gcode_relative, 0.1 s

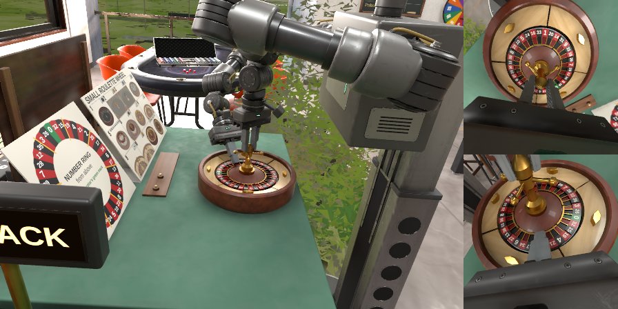R 383 -95 58, -38 64 -67, 86 51 0, 0. L 346 -31 142, 0 0 -100, 75 66 0, 23. Base. Camera 387 861 557, 1 -89 -45, -100 -4 6

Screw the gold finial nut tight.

T2 G91 G1 X0.0 Y0.0 Z0.0 A0.0 B0.0 C-10.5 S0.0
